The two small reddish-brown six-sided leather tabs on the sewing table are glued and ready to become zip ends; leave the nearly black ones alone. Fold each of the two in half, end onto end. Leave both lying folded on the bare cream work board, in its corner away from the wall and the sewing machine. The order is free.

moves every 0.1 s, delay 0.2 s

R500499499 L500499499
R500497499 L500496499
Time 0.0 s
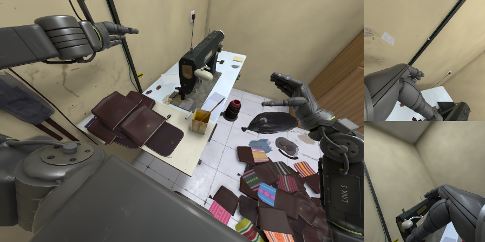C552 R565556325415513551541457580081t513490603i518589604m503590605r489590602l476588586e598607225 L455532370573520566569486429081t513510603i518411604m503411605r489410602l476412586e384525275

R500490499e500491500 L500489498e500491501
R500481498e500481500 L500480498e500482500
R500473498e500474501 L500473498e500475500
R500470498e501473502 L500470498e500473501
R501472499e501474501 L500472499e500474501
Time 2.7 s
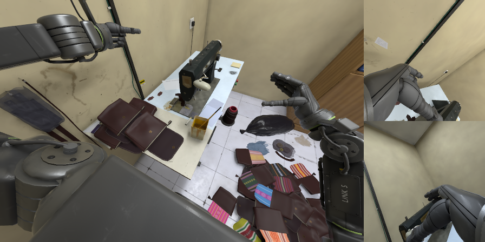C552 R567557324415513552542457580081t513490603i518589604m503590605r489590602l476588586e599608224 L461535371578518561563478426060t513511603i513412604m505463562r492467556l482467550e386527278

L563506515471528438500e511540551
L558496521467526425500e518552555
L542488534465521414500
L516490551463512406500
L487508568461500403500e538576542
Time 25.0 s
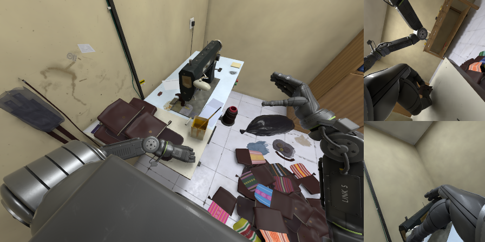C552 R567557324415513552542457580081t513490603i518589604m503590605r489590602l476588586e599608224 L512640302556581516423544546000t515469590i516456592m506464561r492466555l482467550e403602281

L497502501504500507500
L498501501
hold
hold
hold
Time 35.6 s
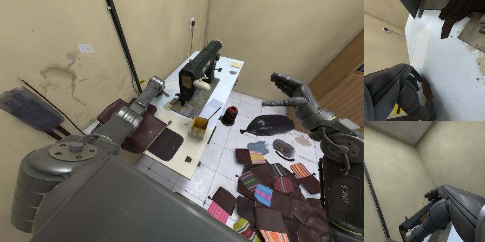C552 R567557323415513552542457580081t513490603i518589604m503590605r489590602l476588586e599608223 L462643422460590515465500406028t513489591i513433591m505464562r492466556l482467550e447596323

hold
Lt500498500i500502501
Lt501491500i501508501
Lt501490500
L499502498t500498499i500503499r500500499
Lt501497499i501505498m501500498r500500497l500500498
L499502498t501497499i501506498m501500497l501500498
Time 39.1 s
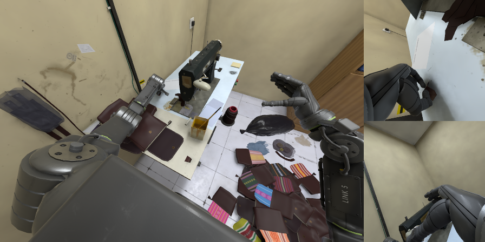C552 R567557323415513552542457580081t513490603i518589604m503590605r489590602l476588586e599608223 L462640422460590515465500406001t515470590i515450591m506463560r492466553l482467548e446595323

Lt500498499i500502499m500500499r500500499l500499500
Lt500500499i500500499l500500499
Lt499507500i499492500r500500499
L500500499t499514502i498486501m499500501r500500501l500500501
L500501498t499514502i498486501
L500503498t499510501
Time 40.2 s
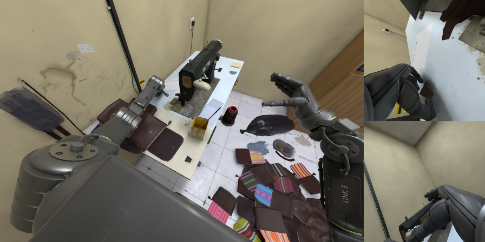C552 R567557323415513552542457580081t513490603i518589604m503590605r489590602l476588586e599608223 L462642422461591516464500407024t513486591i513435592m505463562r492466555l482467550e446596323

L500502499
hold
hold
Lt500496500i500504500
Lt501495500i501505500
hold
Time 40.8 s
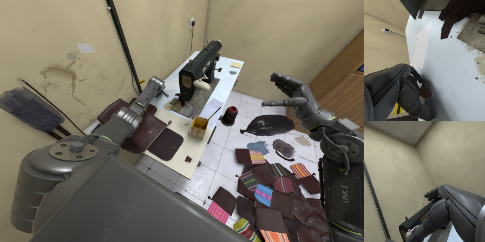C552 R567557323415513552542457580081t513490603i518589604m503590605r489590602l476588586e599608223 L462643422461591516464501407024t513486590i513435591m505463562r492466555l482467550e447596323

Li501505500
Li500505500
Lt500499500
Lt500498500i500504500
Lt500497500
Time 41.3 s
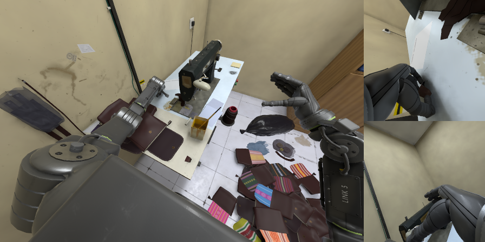C552 R567557323415513552542457580081t513490603i518589604m503590605r489590602l476588586e599608223 L462643422461591516464501407016t514481590i514441591m505463562r492466555l482467550e447596323

Li500500501
Li500502500m500500499l500500499
Lt501496499i501505499m501500497r500500498l500500498
Lt501495498i501507498l501500498
Lt501495498m500500497r500500497l501500498
Lt501496499i501504499m500500497l501500498
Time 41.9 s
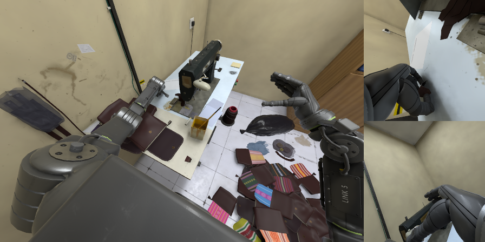C552 R567557323415513552542457580081t513490603i518589604m503590605r489590602l476588586e599608223 L462643422461591516464501407011t514477590i514444591m505463561r492466555l482467550e447596323

L500498498i500502500r500500498
L500497498t500500501i500501501m500500497r500500498l500500498
L499496499r500500498l500500498
L499495499t500501501i500500501r500499498
L500495499i500500501m500500501l500499500
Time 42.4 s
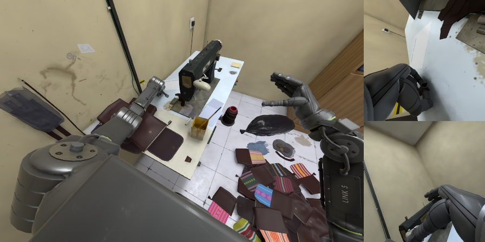C552 R567557323415513552542457580081t513490603i518589604m503590605r489590602l476588586e599608223 L462643421461591515464500407003t515472588i515450589m505463557r492466552l483467547e446596323

Lt500500501m500500502r499499501l500500501
L500497499i500500501m500500503
L500497499m500500503r500500502l500501502
Lr500500502
Lm500500502l500500502
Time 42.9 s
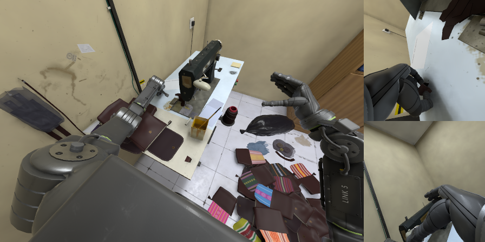C552 R567557323415513552542457580081t513490603i518589604m503590605r489590602l476588586e599608223 L462642422461591515464500407004t515473590i515450591m505463557r491466551l482466546e446596323

Lr500500502
hold
Lm500500501
hold
Lm500500501
Lt499502500i499497500m500500501r500500501l501500501
Lt499506501i499493500m500500501
Lt500507500i499492500m500500501l500500501
Lt500506500i499494500m500500501
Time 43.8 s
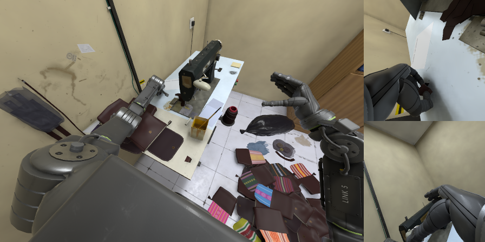C552 R567557323415513552542457580081t513490603i518589604m503590605r489590602l476588586e599608223 L462642422461591515464500407005t514474590i515448591m505464561r492466554l482467549e446596323

hold
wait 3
L499499499
hold
hold
hold
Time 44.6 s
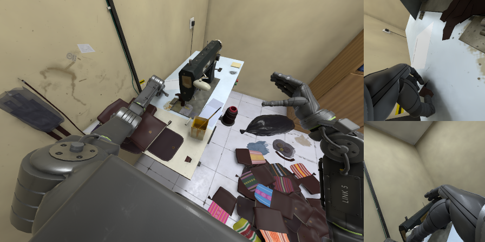C552 R567557323415513552542457580081t513490603i518589604m503590605r489590602l476588586e599608223 L462642422461591515464500407016t514481590i514441591m505464562r492466555l482467550e446596323

Lt500496500i500504500
Lt500495500i500505500
L500500499
Li501505500
Li501505500
Lt500498500i500505500
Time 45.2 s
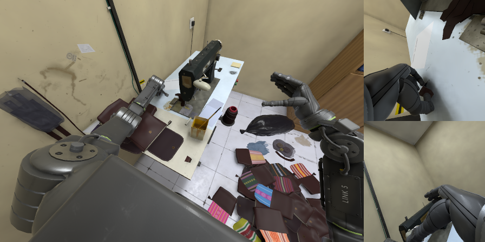C552 R567557323415513552542457580081t513490603i518589604m503590605r489590602l476588586e599608223 L461642422461591515464500407009t514476590i515445592m505464562r492466555l482467550e446596323

Lt500497500i500504500
hold
Lt500497500
Lt500497500
Lt500497500
Lt500500499i500502499
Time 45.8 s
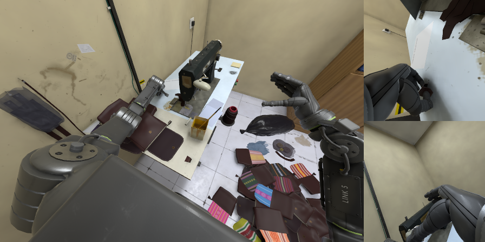C552 R567557323415513552542457580081t513490603i518589604m503590605r489590602l476588586e599608223 L462642422461591515464500407003t514473591i515451592m505464562r492466555l482467550e446596323

Lt501499499i501504499m500500498r500500499l501500499
Lm500500497r500500498l501500498
hold
L500498498t500498500i500502500m500500498r500500498l500500498
L500497498m500500498r500500498
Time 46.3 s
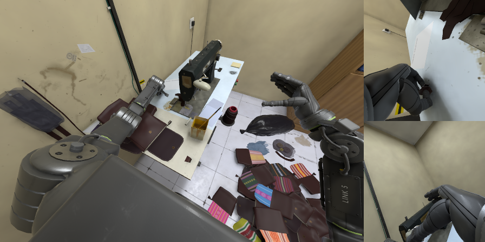C552 R567557323415513552542457580081t513490603i518589604m503590605r489590602l476588586e599608223 L461642422461591515464500407000t515470590i516455591m505464560r492466553l482467548e446596323

L500497499t500499500
L500497499
L500497499m500500501r500500501
L500496499l500500501
Lm500500502
L500496499r500500501
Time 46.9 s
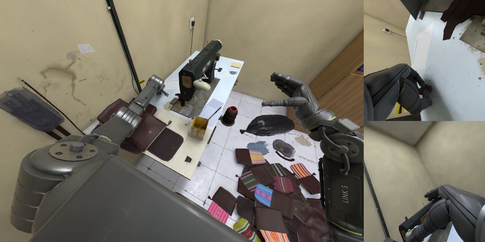C552 R567557323415513552542457580081t513490603i518589604m503590605r489590602l476588586e599608223 L462641422461591515464500407000t515470590i516456591m506464558r492466552l482467547e446596323

Lm500500502r500500501l500500501
hold
Lr500500501
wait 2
L502487494500502499500
L504477486501505498500
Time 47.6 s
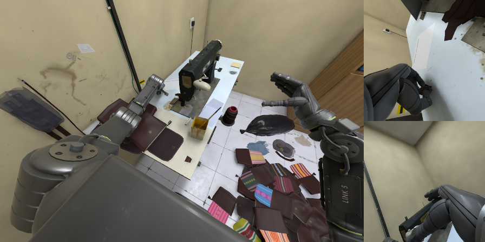C552 R567557323415513552542457580081t513490603i518589604m503590605r489590602l476588586e599608223 L461640422461591515464500407000t515470590i516456591m506464561r492466554l482467549e446596323

L507472473501511495500m500500501
L510474460502516492500r500500501l501500501
L513477452502520490500
L514479449502521490500
L515481449502521490500
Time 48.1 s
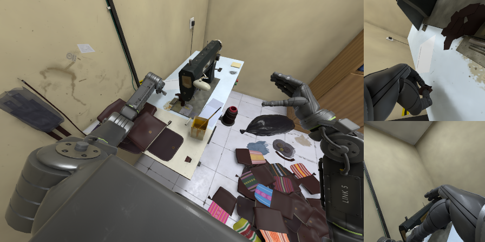C552 R567557323415513552542457580081t513490603i518589604m503590605r489590602l476588586e599608223 L464632414467592521454504411000t515470590i516456591m506464561r492466554l482467549e436599317

L516483448502522490500
L517485446502522490500
L518487444502522491500
L520490443502522492500
L522492441502523493500
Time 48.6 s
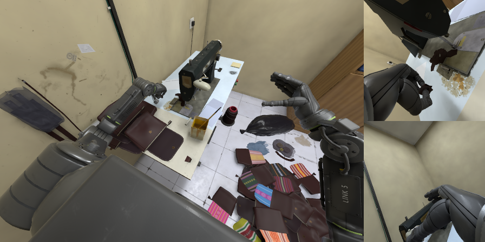C552 R567557323415513552542457580081t513490603i518589604m503590605r489590602l476588586e599608223 L471624393490594532430516430000t515469590i516456591m506464561r492466555l483467550e417602304

L524495439502523494500
L525498438503523495500
L525500437503523495500
L525502437503523495500
L524504437503523495500
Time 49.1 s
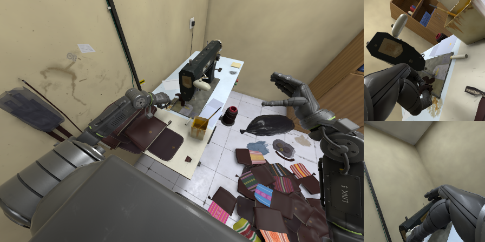C552 R567557323415513552542457580081t513490603i518589604m503590605r489590602l476588586e599608223 L481621367510593536413526458000t515469590i516456591m506464561r492466555l483467550e405600291

L524506437503523495500e488495479
L523509437503523495500e489495481
L522511437503523494500e490495483
L520514437502523494500e491494486
L519517437502523494500
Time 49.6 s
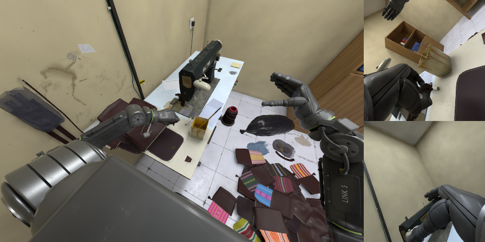C552 R567557323415513552542457580081t513490603i518589604m503590605r489590602l476588586e599608224 L493624340528590534406533491000t515469590i516456591m506464561r492466555l483467550e399598281

L519519438503523494500
L518520439503522493500
L517519442503521494500
L516518446502519494500
L514515454502517495500
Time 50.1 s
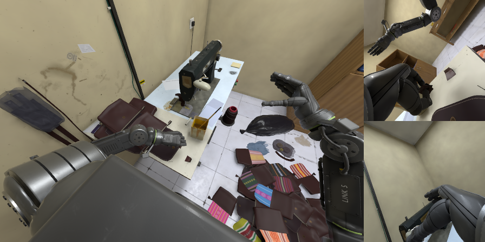C552 R567557324415513552542457580081t513490603i518589604m503590605r489590602l476588586e599608224 L502631313546585525412541524000t515469590i516456591m506464561r492466555l483467550e396596276

L510512465501513496500
L506510478501508498500
L503509490
L500508497
L498507500501501502500
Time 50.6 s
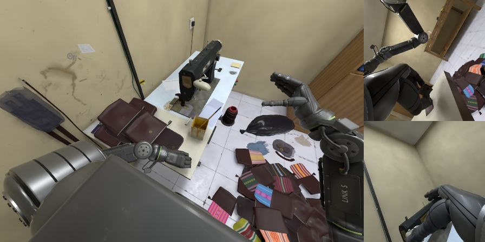C552 R567557324415513552542457580081t513490603i518589604m503590605r489590602l476588586e599608224 L507637295557581516423545544000t515469590i516456591m506464561r492466555l483467550e398599273

L497506501502500504500
L496504501503500506500
L496503501504500507500
L496502501504500507500
L498501501503500505500
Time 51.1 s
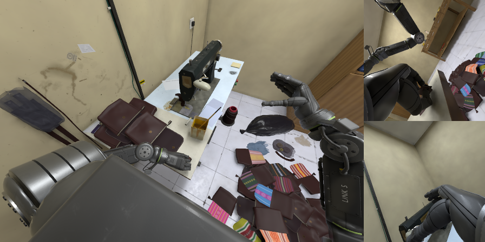C552 R567557324415513552542457580081t513490603i518589604m503590605r489590602l476588586e599608224 L507640294554582517422541546000t515469590i516456591m506464561r492466555l483467550e398600273

L499500500
hold
hold
L499500500
L498501500
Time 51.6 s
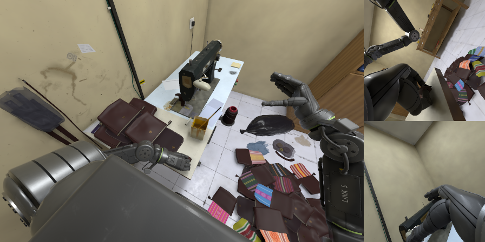C552 R567557324415513552542457580081t513490603i518589604m503590605r489590602l476588586e599608224 L505641295548585520419534548000t515469590i516456591m506464561r492466555l483467550e398599274

L497501501
L497501501
hold
hold
hold
L501499498i500500501
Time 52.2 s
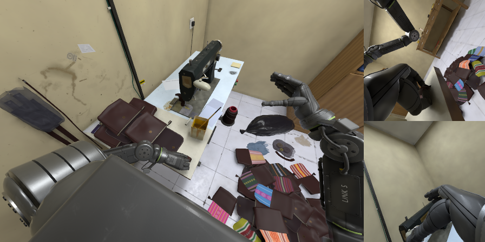C552 R567557324415513552542457580081t513490603i518589604m503590605r489590602l476588586e599608224 L505642296548585520419534548000t515469590i516456591m506464561r492466555l483467550e398598274

L503498497t500502500i500498500
L504497496t499504500i499494500
L504498497t500505501i499491500m500500501
hold
hold
Lt500501500
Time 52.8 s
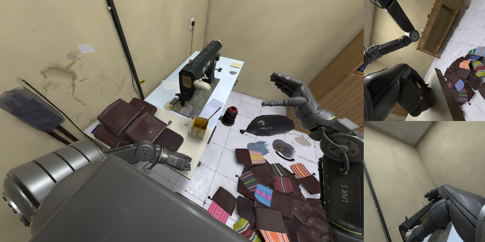C552 R567557324415513552542457580081t513490603i518589604m503590605r489590602l476588586e599608224 L506641295548585520419534548003t515473590i515451592m506464562r492466555l483467550e398599274

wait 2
L498498500t500502500i500498500
L495497501t499507500i499493500
L491496504t499507500
L489495505500500501500
L489495505500501507500
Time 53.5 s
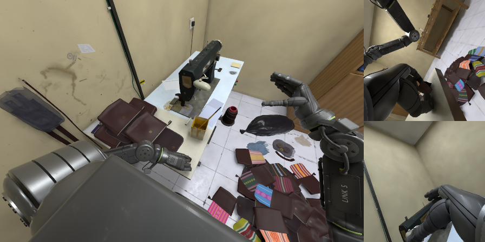C552 R567557324415513552542457580081t513490603i518589604m503590605r489590602l476588586e599608224 L505641295548585520419534548010t515477591i515444592m506464562r492466555l483467550e398599274

L491495504500501515500
L492495504500502520500
L492495505500501522500
L491495505500501522500
L491495504500501521500
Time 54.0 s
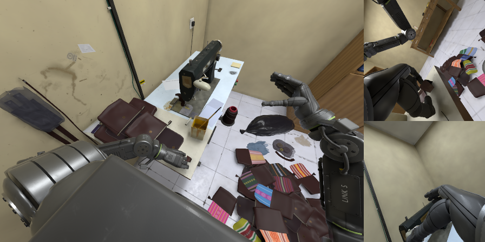C552 R567557324415513552542457580081t513490603i518589604m503590605r489590602l476588586e599608224 L501639297536591519416523549018t514482591i514439592m506464562r492466555l483467550e397596279

L492496504500501520500
L494496503500501517500
L496497502500501511500
Le505500509
hold
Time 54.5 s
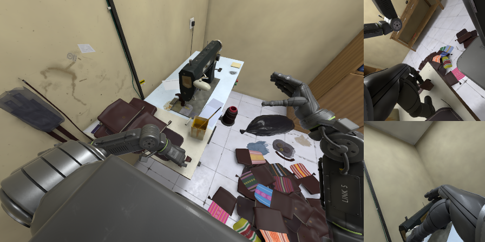C552 R567557324415513552542457580081t513490603i518589604m503590605r489590602l476588586e599608224 L496637299507598519414496550018t514482591i514439592m506464562r492466555l483467550e403600288

hold
hold
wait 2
L503501496499500499500
L506501492498500498500
L510503491497500497500
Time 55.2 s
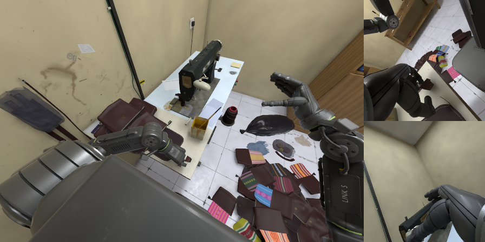C552 R567557324415513552542457580081t513490603i518589604m503590605r489590602l476588586e599608224 L496637300503598519414492551018t514482591i514439592m506464562r492466555l483467550e404600290

L512504492498500496500
L512504493498500496500
L511503494498500496500
L510501495
L508500496
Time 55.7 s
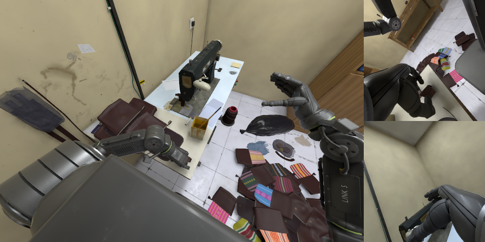C552 R567557324415513552542457580081t513490603i518589604m503590605r489590602l476588586e599608224 L500639297507599516414498551018t514482591i514439592m506464562r492466555l483467550e407603288

L508499496
L508499496e507504505
L507498496e506501508
L507498496e505500509
L507499496e506503506
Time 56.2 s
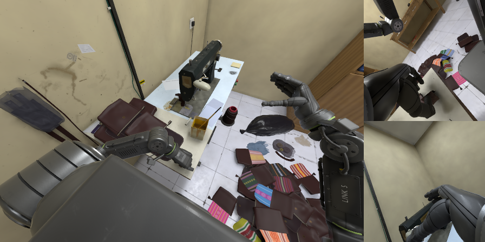C552 R567557324415513552542457580081t513490603i518589604m503590605r489590602l476588586e599608224 L504639295509599514414500551018t514482591i514439592m506464562r492466555l483467550e410606288

L507499496e507505503
L507499496e507504504
L506498497e505501506
L502496498500500501500e502496509
L496495501501500502500e497491511
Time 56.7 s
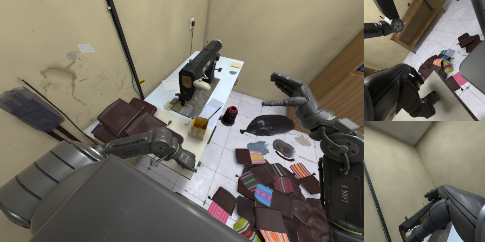C552 R567557323415513552542457580081t513490603i518589604m503590605r489590602l476588586e599608224 L507638293509599515414500551018t514482591i514439592m506464562r492466555l483467550e412607291

L488495504502500503500
L483497506502500504500
L482498506502500503500
L484499506502500503500
L489500504
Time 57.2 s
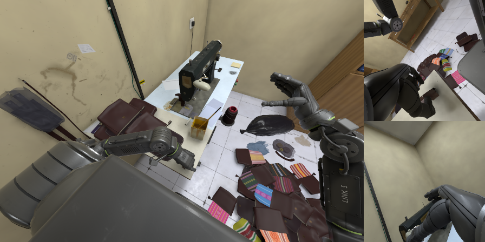C552 R567557323415513552542457580081t513490603i518589604m503590605r489590602l476588586e599608224 L505637294506599516414497551018t514482591i514439592m506464562r492466555l483467550e411603294

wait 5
L500500499
hold
hold
L503500498503502496500t500499500i500502499
L506500497506505492500t501495499i501505498m500500499
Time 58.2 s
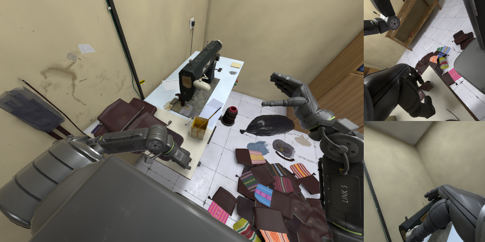C552 R567557323415513552542457580081t513490603i518589604m503590605r489590602l476588586e599608224 L500637296503598518414493551018t514482591i514439592m506464562r492466555l483467550e407599295

L508501496508507489500t500499500i500501500m500499500
L509503496509508489500t500495499i500504499m500500499r500500499
L507507496507506492500t500500501i500500501m500500501r500500501
L504509497504503495500t500499500i500503500m499500500r499500500
L501510499t500501501i500499501r500500501
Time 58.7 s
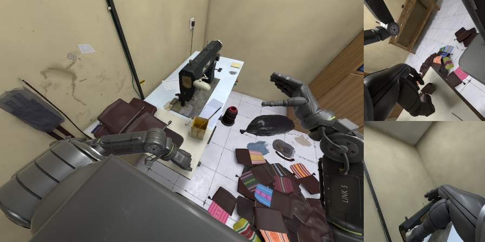C552 R567557323415513552542457580081t513490603i518589604m503590605r489590602l476588586e599608224 L503638296515596525418498557014t514479590i514442591m506463562r492466555l483467550e405599293

L500508499t500501500
hold
hold
hold
hold
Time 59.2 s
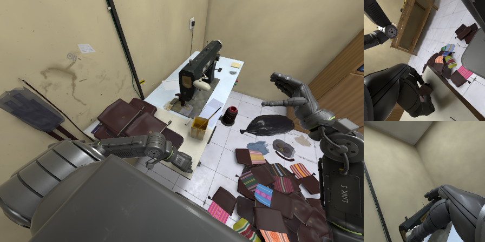C552 R567557324415513552542457580081t513490603i518589604m503590605r489590602l476588586e599608224 L504641295520594528419500559013t514479591i514443592m505463562r492466556l483467550e405599291

Lt500495500i500505500
L500498500
Lt501496500i501505500
Lt501498500i501506500
L499499499
Lt500498500
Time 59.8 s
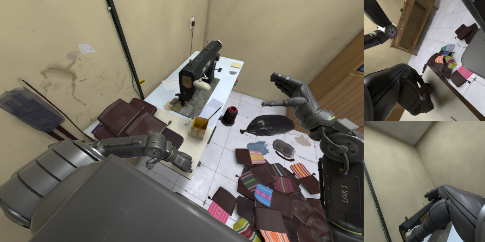C552 R567557324415513552542457580081t513490603i518589604m503590605r489590602l476588586e599608224 L505641295520594528419500559006t514475591i515447592m505464562r492466556l483467550e405599292

L500498499t500498500
Lt500497500
L500498499t500497500
Lt500499499i500503499
Lt500499498i500504498m501500498r500500498l500500499
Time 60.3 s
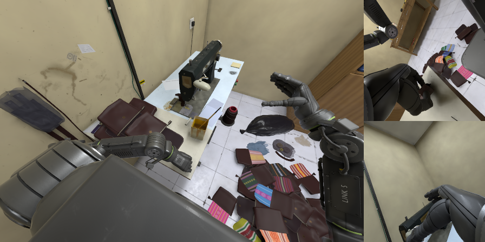C552 R567557324415513552542457580081t513490603i518589604m503590605r489590602l476588586e599608224 L505641295520594528419500559002t515472591i515451592m505464562r492466556l483467550e405599292

Lt500500499i500501499m501500501r499500500l500500501
Lt500498499i500502499m500500499r500500499l500500499
Lt500498500m500500499r500500498l500500498
Lm500500498
Li500501500m500500498r500500498l500500498
Lt500499500m500500498r500499498
L500499499
